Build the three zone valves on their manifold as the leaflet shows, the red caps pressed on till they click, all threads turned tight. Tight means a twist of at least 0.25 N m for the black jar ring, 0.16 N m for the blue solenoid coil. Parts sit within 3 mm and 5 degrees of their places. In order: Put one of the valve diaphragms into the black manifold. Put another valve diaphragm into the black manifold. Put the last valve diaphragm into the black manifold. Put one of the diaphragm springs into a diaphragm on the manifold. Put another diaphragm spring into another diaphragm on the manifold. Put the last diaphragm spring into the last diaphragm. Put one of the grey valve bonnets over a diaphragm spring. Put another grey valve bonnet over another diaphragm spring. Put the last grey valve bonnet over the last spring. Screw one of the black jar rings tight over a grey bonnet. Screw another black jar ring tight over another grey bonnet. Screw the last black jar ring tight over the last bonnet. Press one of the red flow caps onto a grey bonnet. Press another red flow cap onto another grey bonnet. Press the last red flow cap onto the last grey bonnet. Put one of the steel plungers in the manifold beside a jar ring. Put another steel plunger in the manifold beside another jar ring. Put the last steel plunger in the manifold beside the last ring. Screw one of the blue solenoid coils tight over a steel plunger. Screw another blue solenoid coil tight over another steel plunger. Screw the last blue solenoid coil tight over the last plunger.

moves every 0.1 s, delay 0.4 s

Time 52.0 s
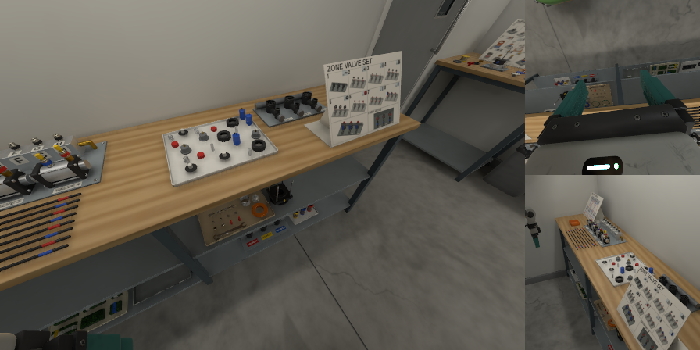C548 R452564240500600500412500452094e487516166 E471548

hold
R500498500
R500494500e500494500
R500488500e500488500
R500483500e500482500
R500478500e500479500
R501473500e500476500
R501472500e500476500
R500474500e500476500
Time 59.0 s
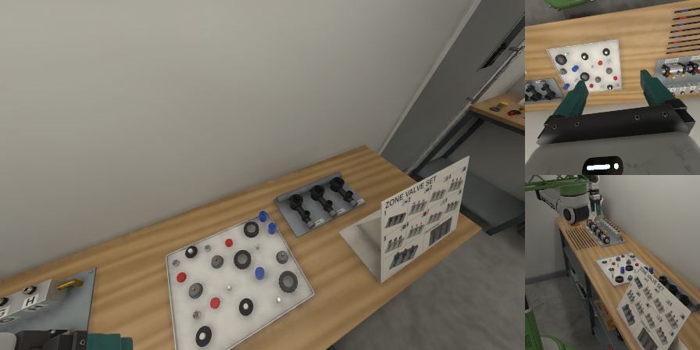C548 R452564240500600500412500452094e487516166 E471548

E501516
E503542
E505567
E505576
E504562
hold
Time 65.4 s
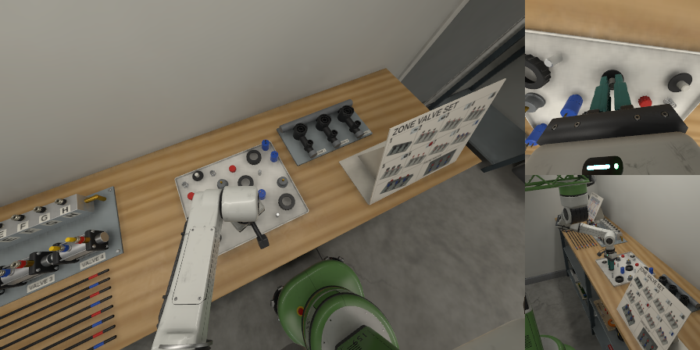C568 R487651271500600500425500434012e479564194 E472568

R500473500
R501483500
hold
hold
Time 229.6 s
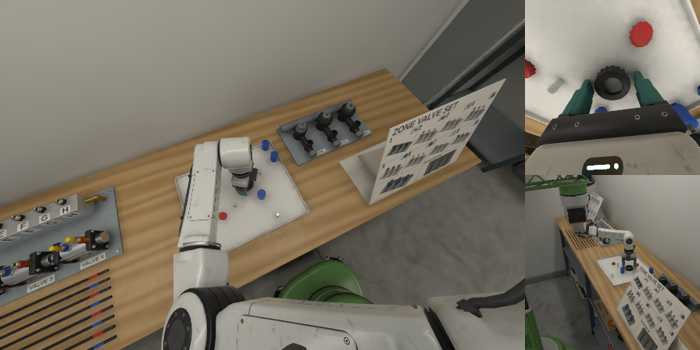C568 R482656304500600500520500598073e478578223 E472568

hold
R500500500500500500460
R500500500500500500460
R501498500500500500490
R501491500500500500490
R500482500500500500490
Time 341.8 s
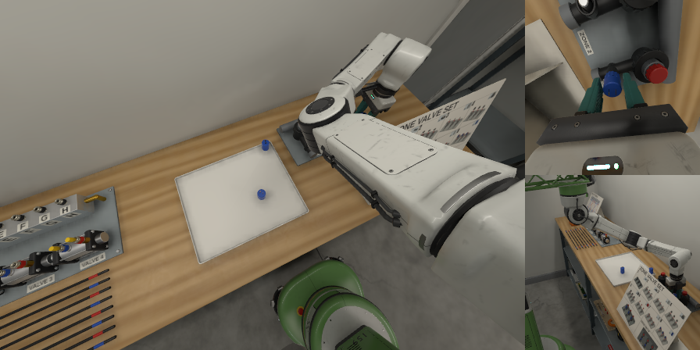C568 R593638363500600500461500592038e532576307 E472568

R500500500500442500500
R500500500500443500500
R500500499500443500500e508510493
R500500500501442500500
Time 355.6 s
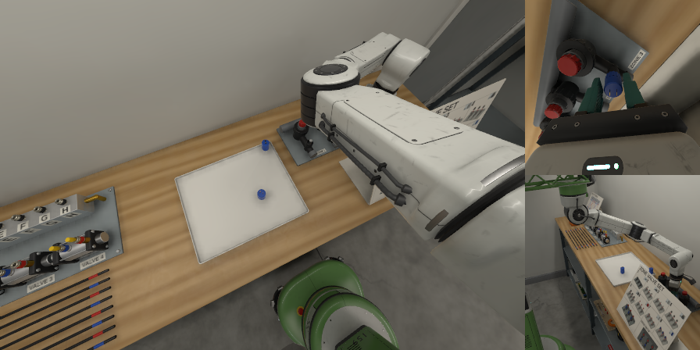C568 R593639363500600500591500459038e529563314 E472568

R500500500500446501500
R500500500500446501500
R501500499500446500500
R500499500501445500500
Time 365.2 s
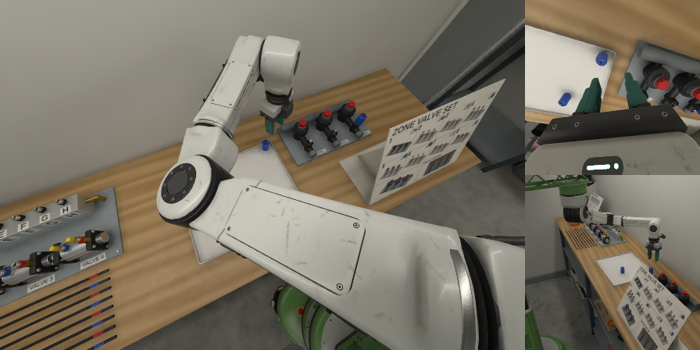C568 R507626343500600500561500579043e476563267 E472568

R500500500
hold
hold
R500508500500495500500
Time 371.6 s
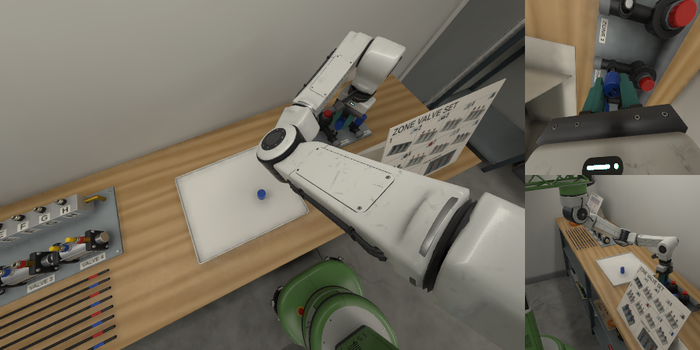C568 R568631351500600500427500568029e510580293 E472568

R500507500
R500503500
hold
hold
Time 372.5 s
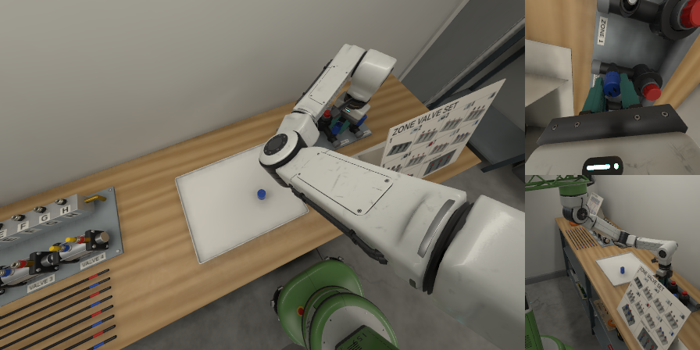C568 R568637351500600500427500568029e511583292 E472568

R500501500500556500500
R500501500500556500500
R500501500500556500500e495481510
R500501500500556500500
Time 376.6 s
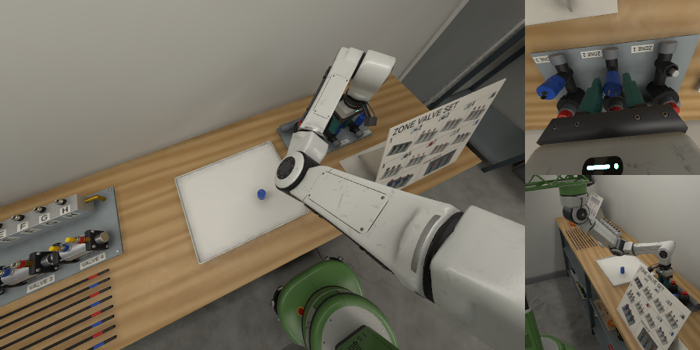C568 R568637352500600500418500443038e520593286 E472568

R500500500501443500500e515509493
R500500500501443500500
R500499500500446500500
R501500500500466500500
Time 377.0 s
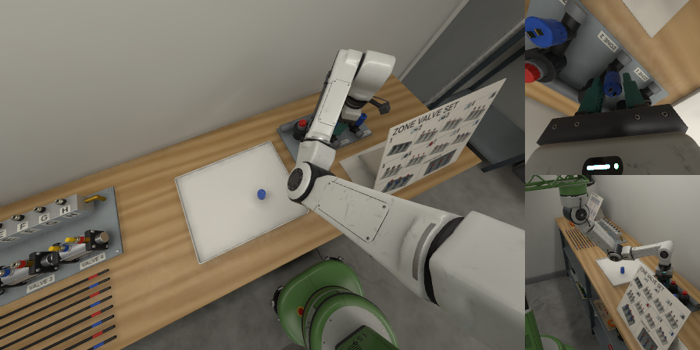C568 R568638351500600499487499401038e527599282 E472568

R500500500500487500500
hold
R500499500500500500462
hold
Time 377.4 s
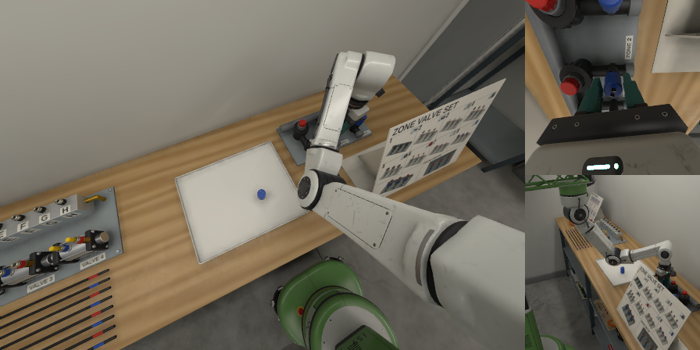C568 R568638351500600500560500420038e533603280 E472568

hold
hold
hold
R500500500
hold
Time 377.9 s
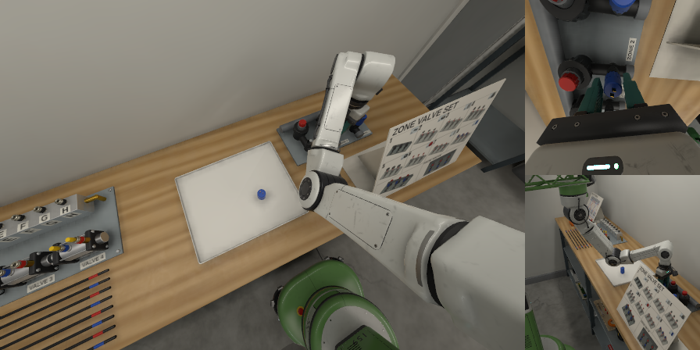C568 R568638352500600500564500423038e534603279 E472568

hold
R500500500500523500500
R500500500500546500500e486493505
R500500500501557500500
R500500500501558500500
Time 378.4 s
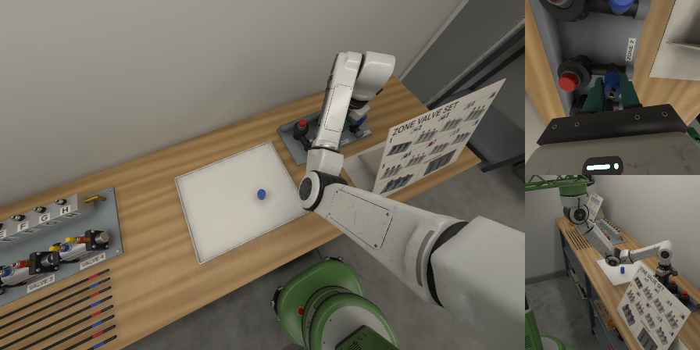C568 R568638351500600500564499423029e534603279 E472568

R500500501500558501500e482489508
R500500501500558501500
R500500501500557500500
R500500501500557500500e482485509
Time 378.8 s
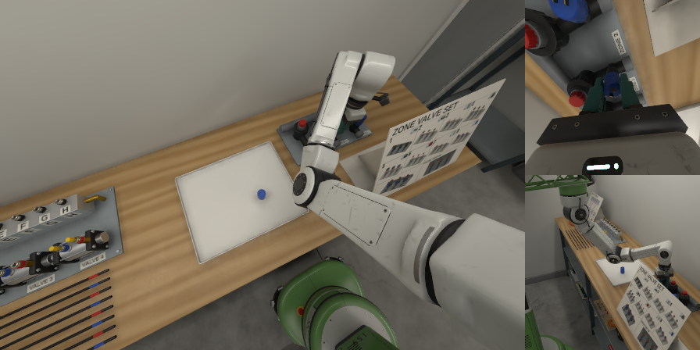C568 R568638351500600500506500400029e530601281 E472568

R500500501500558500500
R500500501501558500500
R500500501501558500500e484484510
R500500501500557500500
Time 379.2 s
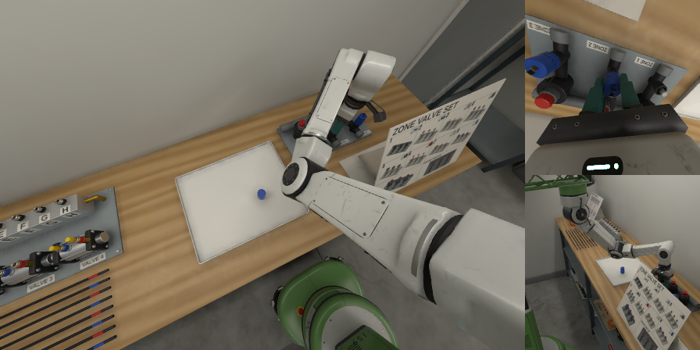C568 R568638351500600500431500428029e523597284 E472568

R500500501500557500500
R500500501500558500500e487481510
R500500501501558500500
R500500501501558500500
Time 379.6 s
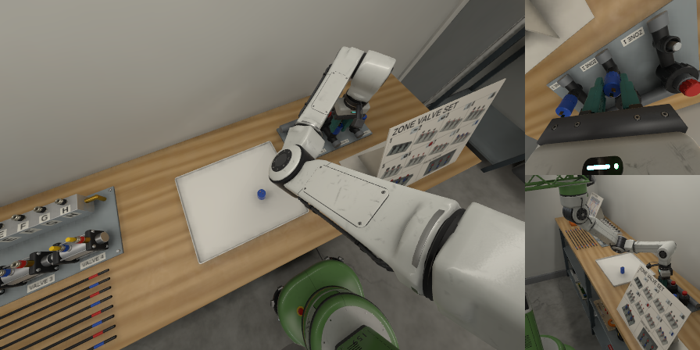C568 R568638351500600500400500503029e516590288 E472568

R500500501500558500500
R500500501500558500500e491480511
R500500501500557500500
R500500500500557500500
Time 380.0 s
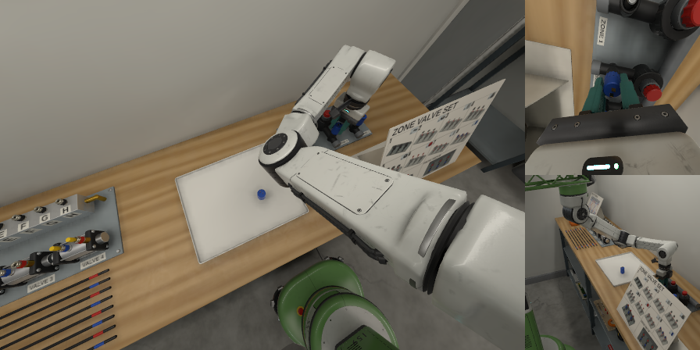C568 R568638351500600500435500576029e511583292 E472568

R500500500500558500500
R500500500500558500500e495482510
R500500500501558500500
R500500500501558500500
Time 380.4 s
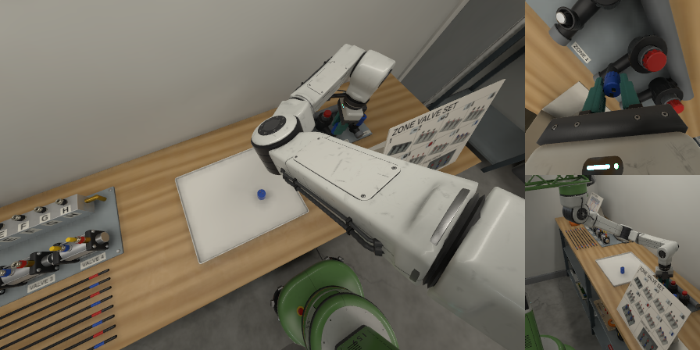C568 R568638351500600500512500599029e507575296 E472568

R500500500500558501500
R500500500500557500500e498483509
R500500500500557500500
R500500500500554501510
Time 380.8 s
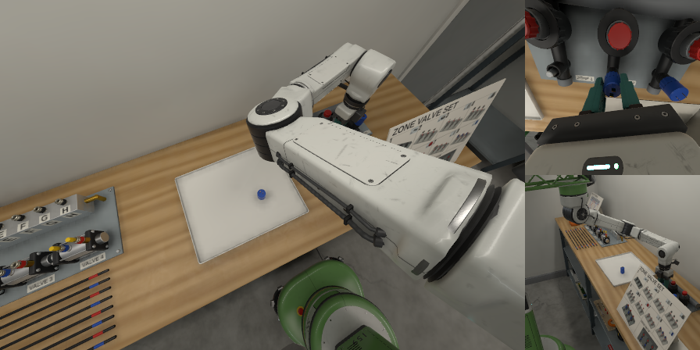C568 R568638351500600500582500557029e505568300 E472568

R500500500500535500509
R500500500500514500500
hold
hold
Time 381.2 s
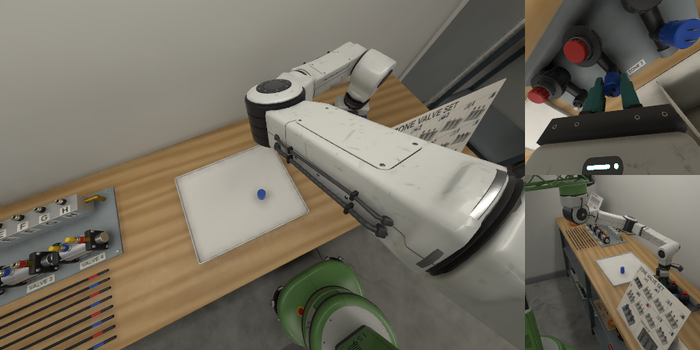C568 R568638351500600500598500479029e504561303 E472568

hold
hold
hold
R500500500500477500500
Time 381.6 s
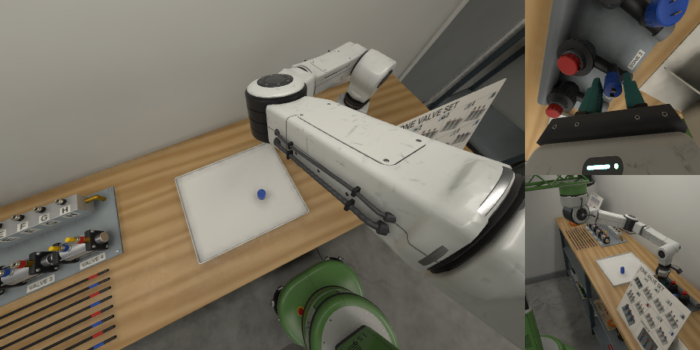C568 R568638351500600500591500458038e504560304 E472568

R500500500500454500500e500509495
R500500500501443500500
R500499500501442500500
R500500499500442500500
R500500500500442500500e503514493
R500500500500443500500
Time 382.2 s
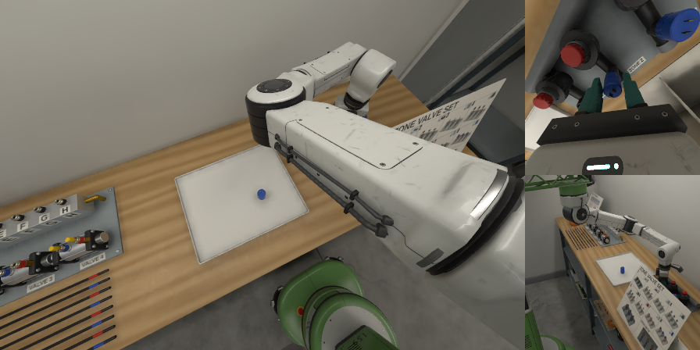C568 R568638351500600499599500489038e504562303 E472568

R500499500500443500500
R500500499500442500500
R500500500500442500500e506515493
R500500500500443500500
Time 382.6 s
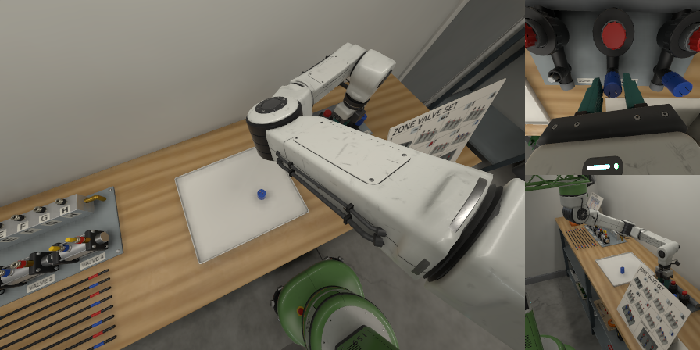C568 R568638351500600500575500566038e505568300 E472568

R500499500500443500500
R501500499500442500500
R500500500500442500500
R500500500500443500500e511516492
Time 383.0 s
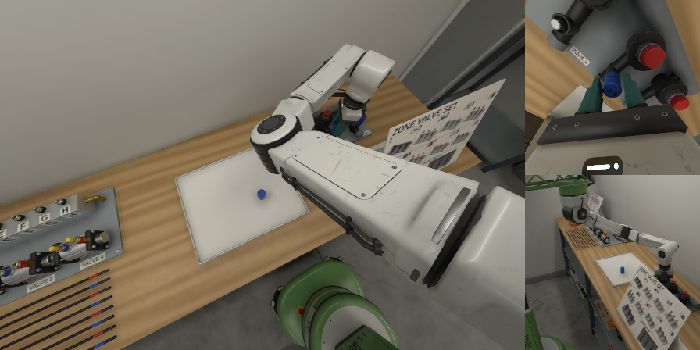C568 R568638351501600500501500600038e507575296 E472568

R500500500500443500500
R501500500500442500500
R501500499500442500500
R500499499500443500500e514515492
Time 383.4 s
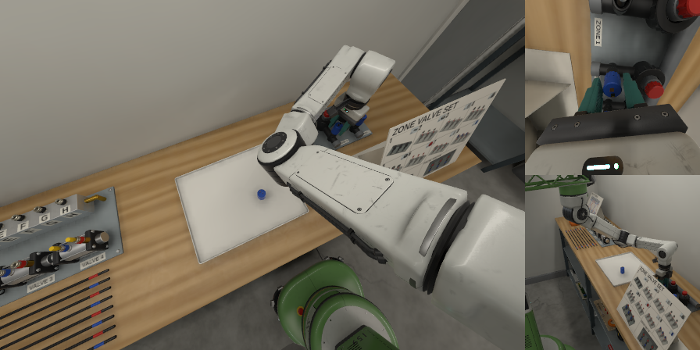C568 R568638351501600500427500568038e511583292 E472568

R500500500500443500500
R500500500500442500500
R501500500500442500500e516513492
R500499500500443500500
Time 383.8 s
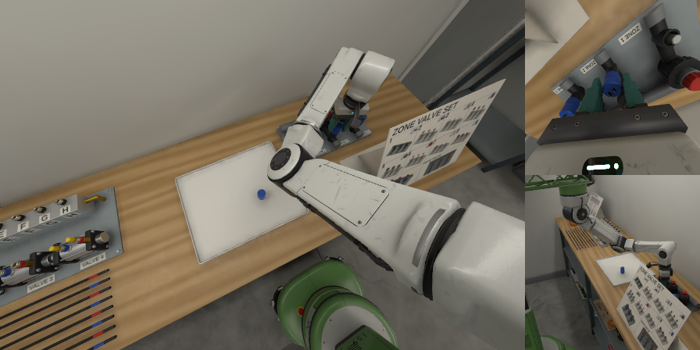C568 R568638352501600500400501492038e516590287 E472568

R500499500500443500500
R501500499500443500500
R500500500500442501500e516510494
R500500500500442501500
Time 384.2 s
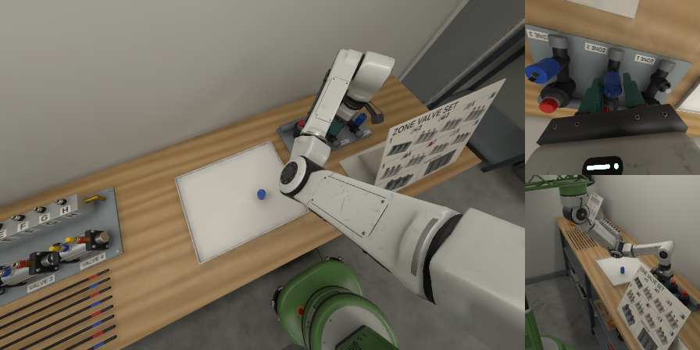C568 R568638351500600500439500421038e523596284 E472568

R500500500500446500500
R501500500501466500500
hold
R500499500500498500500
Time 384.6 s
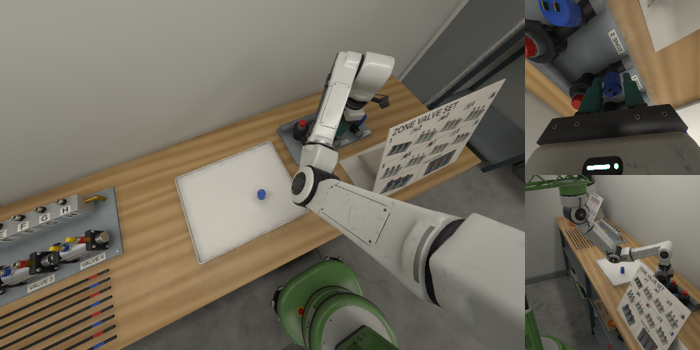C568 R568638351500600500518500402038e530601281 E472568

R500500500500500500462
hold
hold
R500499499
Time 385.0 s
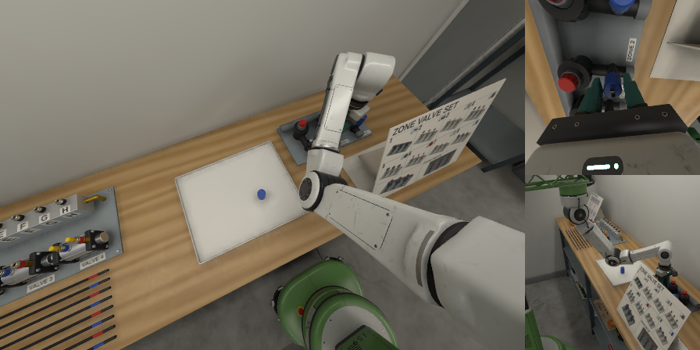C568 R568638352500600500564500423038e534603279 E472568

hold
hold
hold
hold
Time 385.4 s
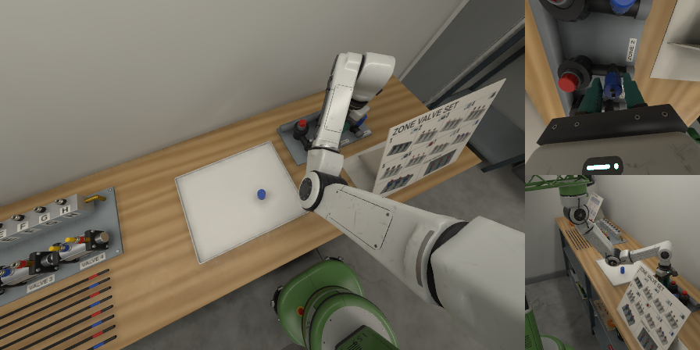C568 R568638352500600500564500423034e534603279 E472568

R500500500500523500500e491495504
R500500500500546500500
R500500500500557500500
R500500500500558500500e483490508
R500500500500558500500
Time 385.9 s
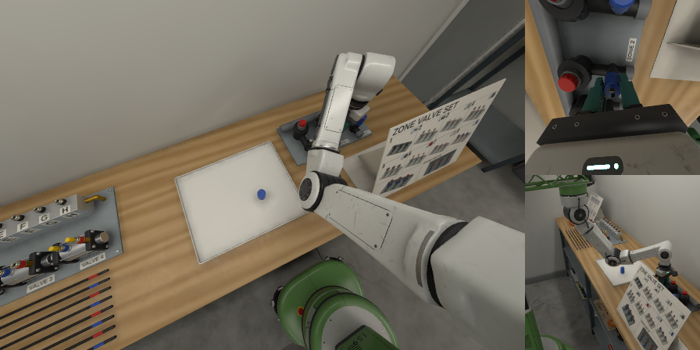C568 R568638351500600500562500421029e534603279 E472568

R500500500500557501500
R500500500500557501500e483486510
R500500501500558500500
R500500501500558500500
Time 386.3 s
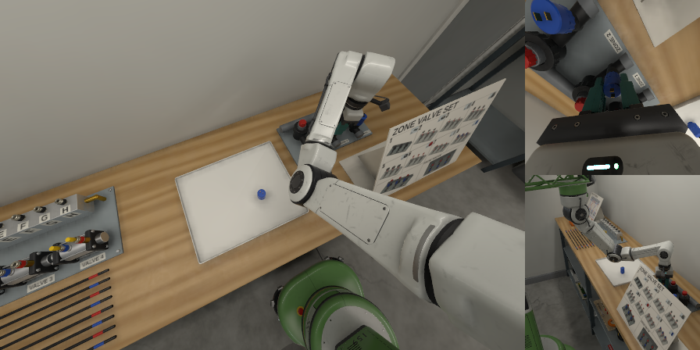C568 R569638351500600500485500401029e528600281 E472568

R500500501500558501500
R500500501500557501500e484482511
R500500501500557500500
R500500501500558500500
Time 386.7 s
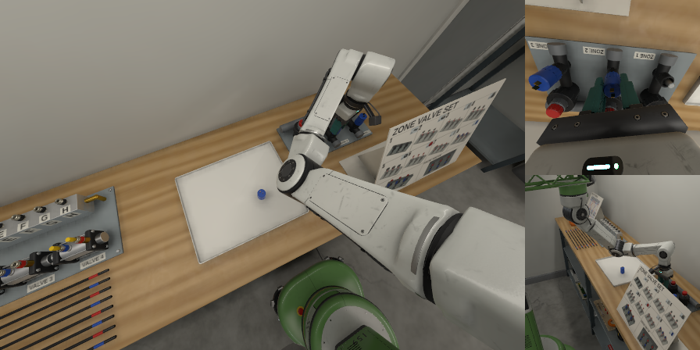C568 R569638351501600500417500444029e521595285 E472568

R500500501501558501500
R500500501501558500500e487480511
R500500501500558500500
R500500501500557500500
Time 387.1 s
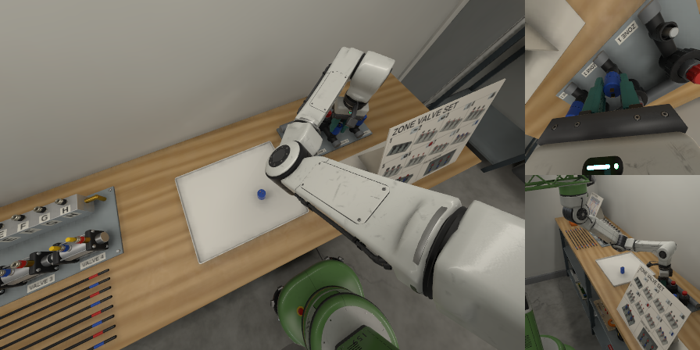C568 R568638351500600500403501523029e514588289 E472568

R500500501500557500500
R501500501500558500500
R501500500500558500500e493480511
R501500500500558500500
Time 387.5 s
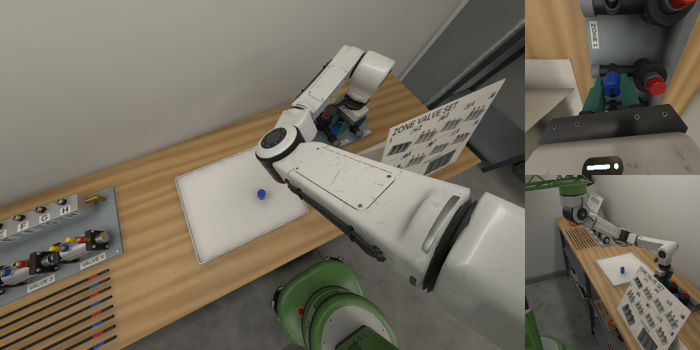C568 R568638351500600500452501588029e509580293 E472568

R500500500500558500500
R500500500501558500500
R500500500500557500500
R500500500500557500500e498483509
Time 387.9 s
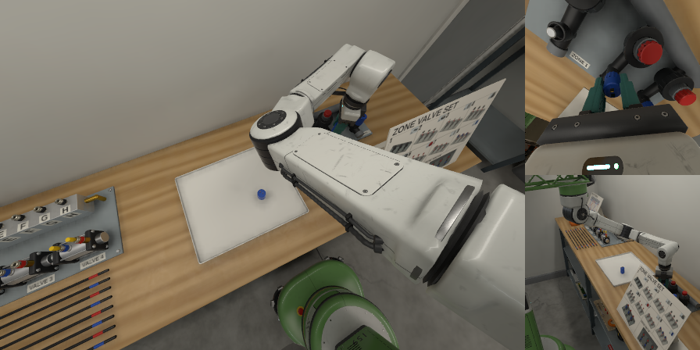C568 R568638351500600499533500594029e506573297 E472568

R500500500500558500500
R500500500500558500500
R500500500500554500510
R500500500500535500509
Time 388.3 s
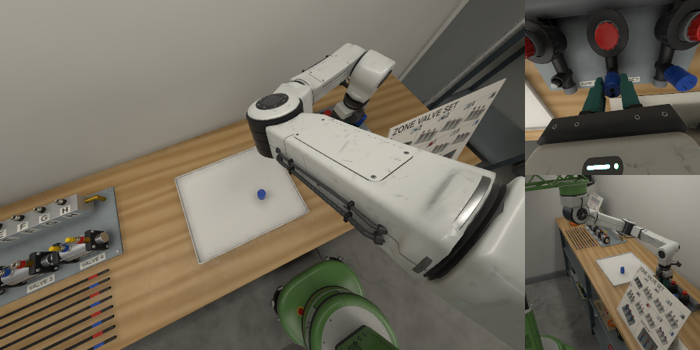C568 R568638351500600499592500540029e505567301 E472568

hold
hold
hold
hold
